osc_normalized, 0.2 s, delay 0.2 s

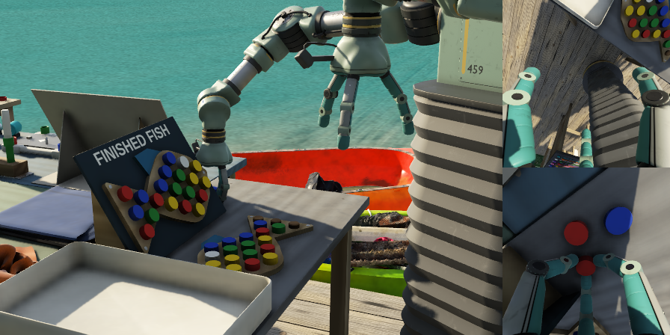R 332 -640 16, 5 3 -100, -86 51 -3, 28, tips 0 -23 146, 18 10 146, -20 12 147. L 452 -7 340, 0 0 -100, 0 -100 0, 142, tips 0 82 147, 71 -41 147, -71 -41 147. Base. Camera 1198 739 601, -56 -78 -30, -81 58 -1

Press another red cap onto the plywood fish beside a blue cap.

[-0.014, 0.014, 0.135, 0.000, 0.000, 0.000, 0.87, 0.000, 0.121, -0.048, -0.133, -0.082, -0.083, 0.134, -0.082, -0.079, 0.000, 0.000, 0.000, 0.000, 0.000, 0.000, -1.00, 0.000, 0.000, 0.000, 0.000, 0.000, 0.000, 0.000, 0.000, 0.000, 0.000, 0.000, 0.000]
